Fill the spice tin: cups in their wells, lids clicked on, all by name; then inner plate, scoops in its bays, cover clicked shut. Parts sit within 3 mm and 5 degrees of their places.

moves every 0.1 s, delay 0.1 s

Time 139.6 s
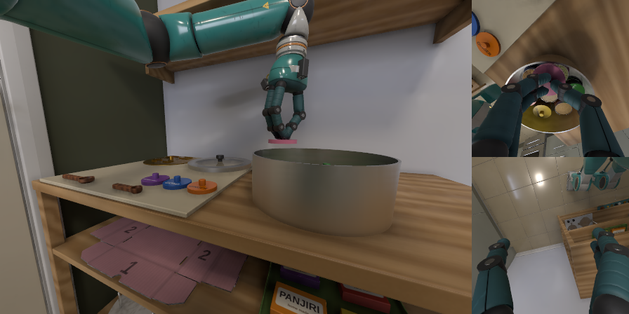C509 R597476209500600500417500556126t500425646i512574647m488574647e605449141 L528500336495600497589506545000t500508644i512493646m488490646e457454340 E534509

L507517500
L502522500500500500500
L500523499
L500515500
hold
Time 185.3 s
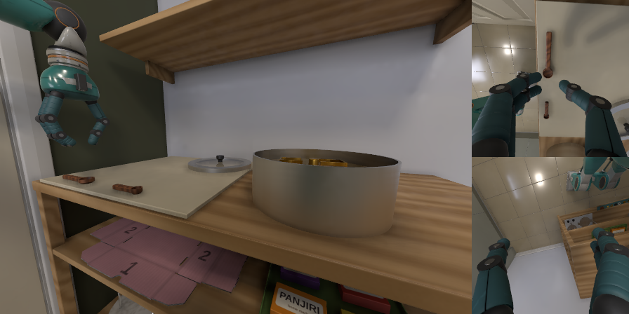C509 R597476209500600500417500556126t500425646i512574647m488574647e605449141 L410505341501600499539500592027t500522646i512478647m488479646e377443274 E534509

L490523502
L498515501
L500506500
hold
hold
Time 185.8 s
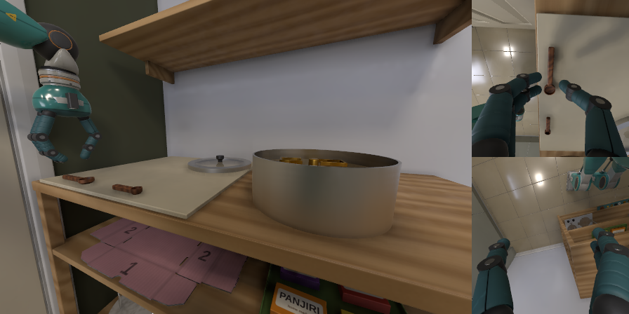C509 R597476209500600500417500556126t500425646i512574647m488574647e605449141 L405513341500600500539500592027t500522646i512478647m488479646e376444273 E534509

hold
L501508499t500499500i500501500m500501500
L501517499t500497500i500503500m500503500
L501522499t500496499i500502499m500501500
L500521499t500496500i500503500m500502500
L500518499t500495500i500505500m500504500e500502503
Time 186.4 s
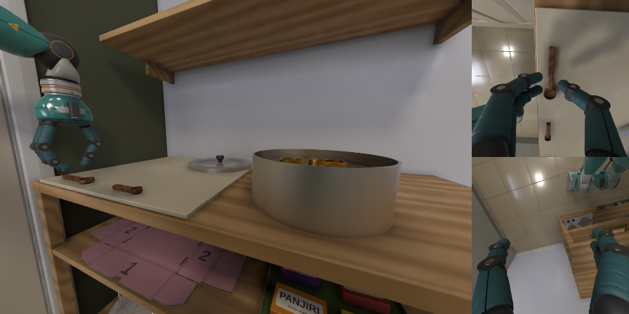C509 R597476209500600500417500556126t500425646i512574647m488574647e605449141 L406519341500600500539500592023t500520646i512480647m488480646e377444274 E534509

L500515499t500495500e499504502
L500509500t500495500i500505500m500504500
Lt500495500i500505500m500504500
Lt500495500i500505500m500504500
Lt500499500i500502500m500504500
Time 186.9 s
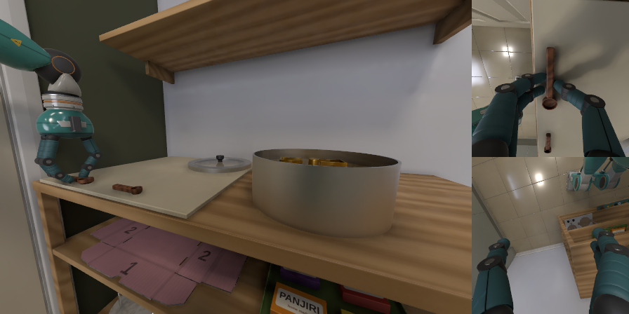C509 R597476209500600500417500556126t500425646i512574647m488574647e605449141 L406525341500600500539500592012t500514646i512486647m488485646e377445275 E534509

Lt500499499m500499500
Lt500495498i500503499m500502499
Lt500491497i500506498m500504498
Lt500489495i500508497m500507497
Lt500490496
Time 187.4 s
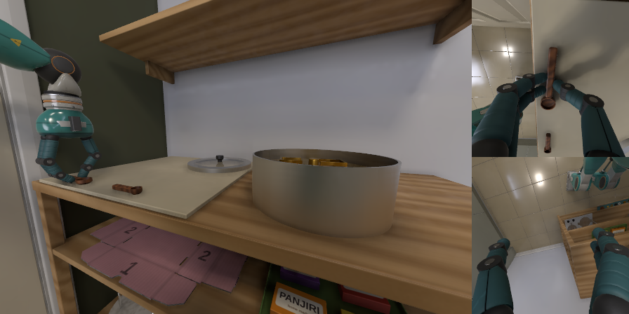C509 R597476209500600500417500556126t500425646i512574647m488574647e605449141 L406525341500600500539500592009t500512645i512487647m488486646e377445275 E534509

hold
L500499500
L501489500
L506479500
L521477498500499500500
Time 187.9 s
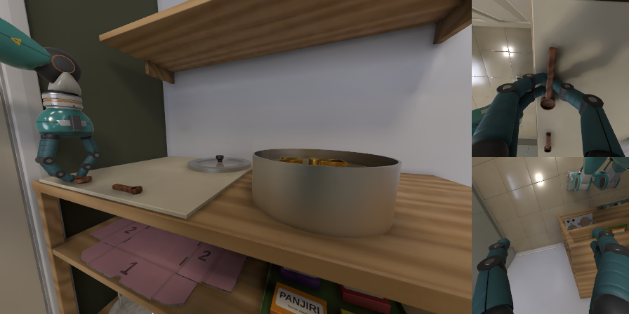C509 R597476209500600500417500556126t500425646i512574647m488574647e605449141 L406523341500600500539500592008t500511645i512487646m488486646e377444275 E534509

L538481497e502500510
L548486496500499500500e504502519
L552489496e506501525
L552490496500499500500e508501530
L552490496e511503534
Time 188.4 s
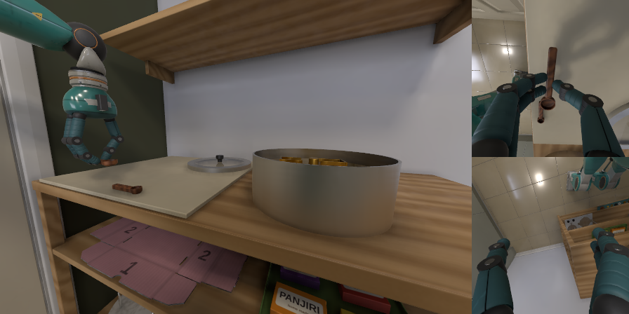C509 R597476209500600500417500556126t500425646i512574647m488574647e605449141 L425513339500600500538500592008t500511645i512487646m488486646e378444281 E534509

L552491495e514504537
L553491495499499499500
L553490496
L552490496
L552490495500499500500
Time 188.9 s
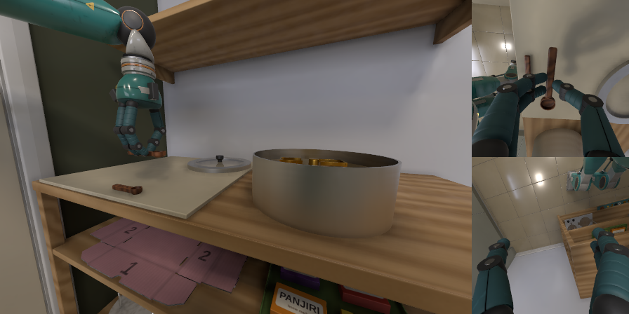C509 R597476209500600500417500556126t500425646i512574647m488574647e605449141 L451509337500600500537500593008t500511645i512487646m488486646e387446302 E534509

L552491495
L552491495
L552492496500499499500
L553494496e547504533
L553496495500499500500e549502529
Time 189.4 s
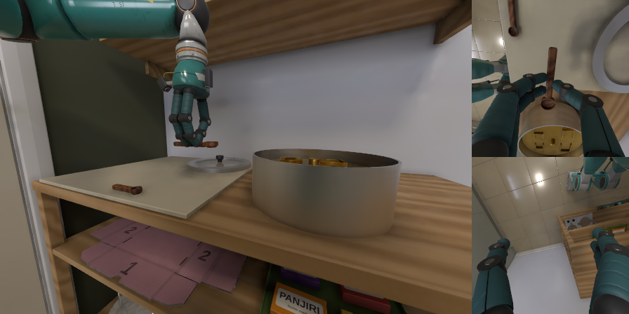C509 R597476209500600500417500556126t500425646i512574647m488574647e605449141 L481503334500600500535500594008t500511645i512487646m488486646e407450325 E534509

L552497495500499500500
L552500495
L553500495
L553500495500499500500
L552500496
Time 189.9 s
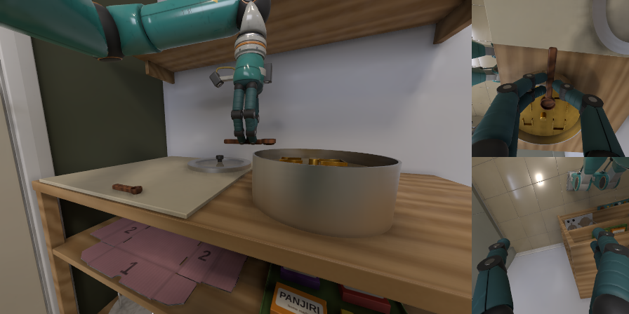C509 R597476209500600500417500556126t500425646i512574647m488574647e605449141 L510502331500600500534500594008t500511645i512487646m488486646e436452338 E534509

L550501496500499499500e548498502
L544503496e542498499
L537506497e536502498
L524514498501500500500e524507499
L513518499e512510501
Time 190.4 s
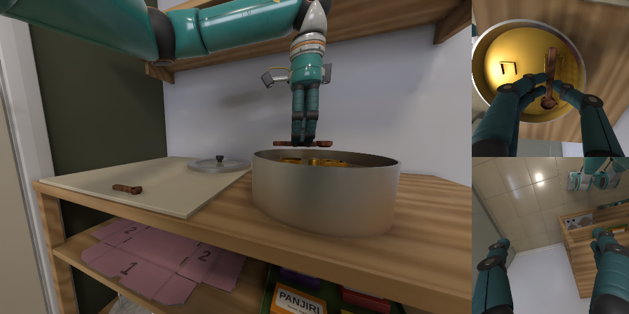C509 R597476209500600500417500556126t500425646i512574647m488574647e605449141 L535503329499600499533501595008t500511645i512487646m488486646e461453339 E534509

L504513500
hold
hold
hold
L500500500
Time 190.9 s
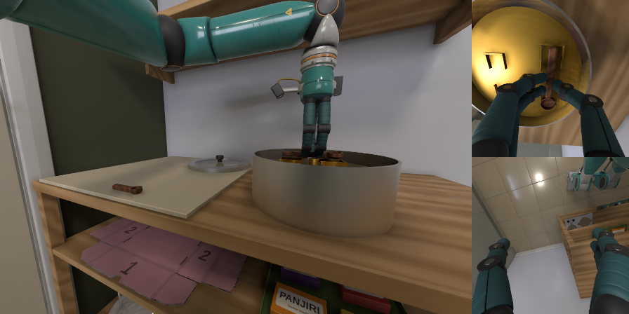C509 R597476209500600500417500556126t500425646i512574647m488574647e605449141 L538508329500600500533500595008t500511645i512487646m488486646e464456339 E534509

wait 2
L501500500498497496500
L501499501496494492500
L500501501496496492500
L500503500498499495500
L500503500
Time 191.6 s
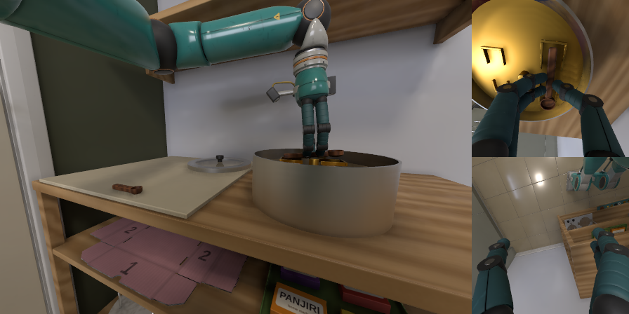C509 R597476209500600500417500556126t500425646i512574647m488574647e606449141 L538508329509600496528501596008t500511645i512487646m488486646e460457340 E534509

L500502500
L498502501
L497501501
L498501500501500503500
L501501499502500506500t500494498i500506498m500505499
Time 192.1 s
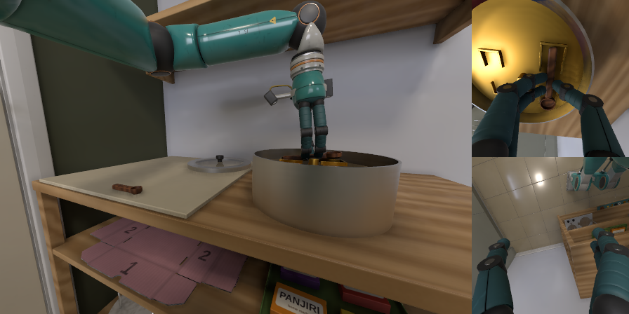C509 R597476209500600500417500556126t500425646i512574647m488574647e605449141 L538509329509599496528501596008t500511645i512487646m488486646e458458340 E534509

Lt500498499i500502499m500502499
Lt500501500i500499500m500499500
Lt500502500i500498500m500498500
Lt500503500i500497500m500496500
Li500497500
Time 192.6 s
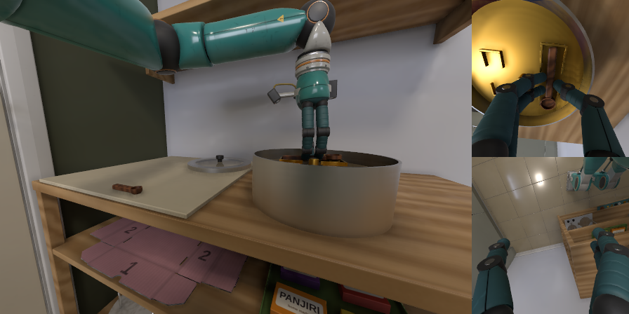C509 R597476209500600500417500556126t500425646i512574647m488574647e605449141 L538510329504600498528501596012t500514646i512486647m488485646e461457340 E534509

Lt500503500m500499500
Lt500503500
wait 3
L500499500
L500498500
L500497500
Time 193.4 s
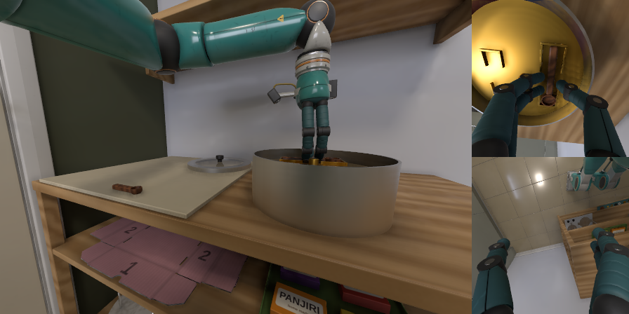C509 R597476209500600500417500556126t500425646i512574647m488574647e605449141 L538509329505600498528501596018t500518646i512483647m488483646e461457340 E534509

L500497500
hold
hold
hold
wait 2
L499490500
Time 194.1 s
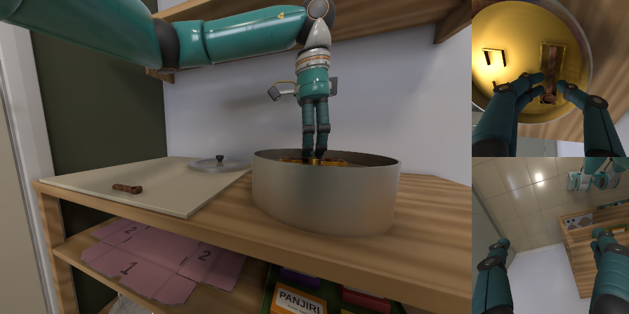C509 R597476209500600500417500556126t500425646i512574647m488574647e605449141 L538508329505600498528501596018t500518646i512483647m488483646e461457340 E534509

L496482500
L487483499500501501500
L477490498t500501500i500499500m500499501
L465495498500501501500
L457499498500502501500t500501500m500499500
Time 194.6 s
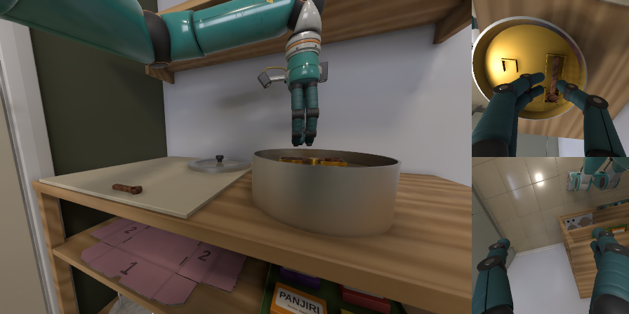C509 R597476209500600500417500556126t500425646i512574647m488574647e605449141 L531502329504600498529501596019t500518646i512483647m488483647e456454340 E534509

L452500498500503500500
L450500497500503500500t500501500i500499500m500499500
L449500497500503501500m500499500e450493488
L449500497500503502500t500501500i500499500m500499500
L449499497500503501500
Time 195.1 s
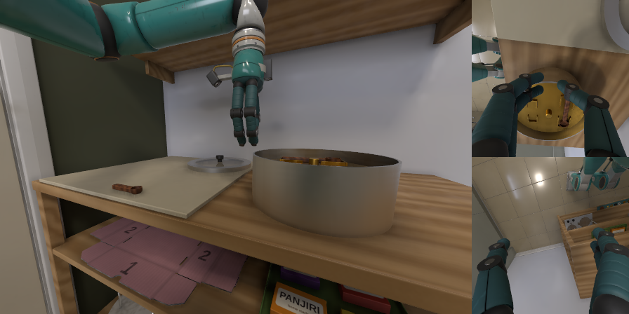C509 R597476209500600500417500556126t500425646i512574647m488574647e605449141 L504502327503600499534500594021t500520646i512482647m488482647e431452337 E534509

L449500497500503501500t500501500i500499500m500499500
L449500497
L449500497500502501500t500501500i500499500m500499500
L449499497501503501500m500499500
L449499497501503501500t500501500i500499500m500499500
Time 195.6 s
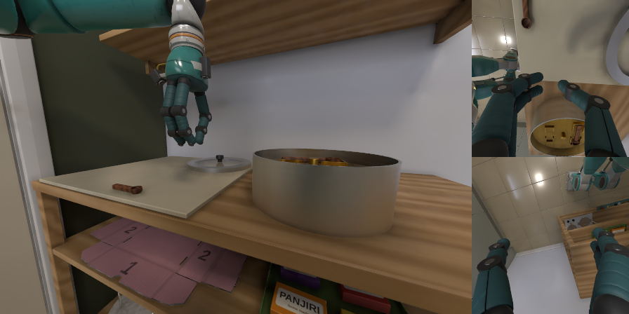C509 R597476209500600500417500556126t500425646i512574647m488574647e605449141 L477502326502600499538500593023t500521646i512481647m488481647e404449322 E534509

L449500497500503501500m500499500
L450502497500503501500t500501500i500499500m500499500
L455510498e474497454
L463519498500502501500e480500462
L478523499
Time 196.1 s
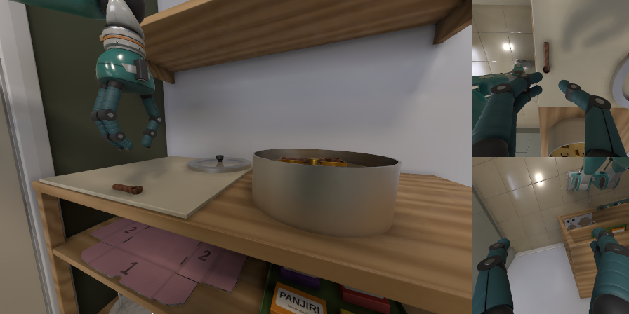C509 R597476209500600500417500556126t500425646i512574647m488574647e605449141 L451505324501600500542500591025t500522646i512480647m488479647e383445295 E534509

L491522500
L499514500501500501500
hold
hold
hold
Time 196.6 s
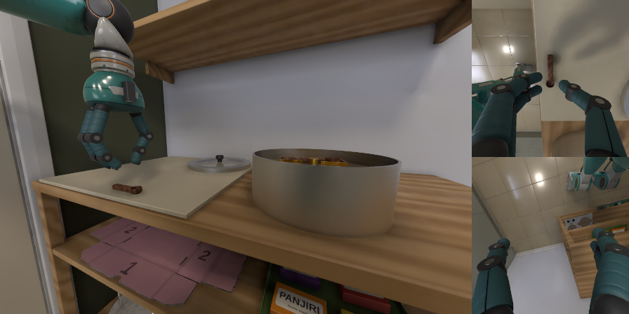C509 R597476209500600500417500556126t500425646i512574647m488574647e605449141 L447512324500600500543500590026t500522646i512479647m488479647e381444290 E534509

hold
L499509500500499500500t500499500
L498518500500497500500i500501500m500501500
L498521500499497500500t500496499i500504499m500503499
L499521500500498499500t500496500i500504500m500504500
L499519500t500495500i500506500m500505500
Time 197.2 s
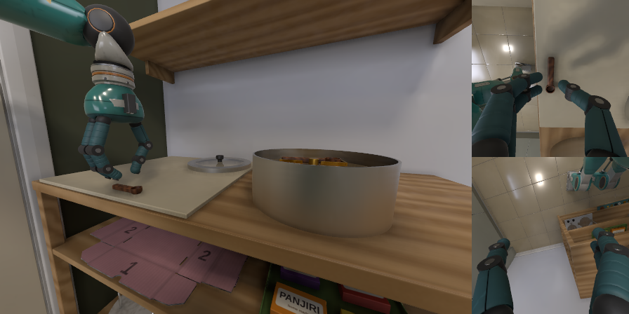C509 R597476209500600500417500556126t500425646i512574647m488574647e605449141 L447517324500600500541500591024t500521646i512480647m488480647e382444290 E534509

L499514500500499500500t500495500i500505500m500504500
L500508500t500495500i500505500m500505500
Lt500495500i500506500m500505500
Lt500495500i500505500m500505500
Lt500500499i500501500m500502500
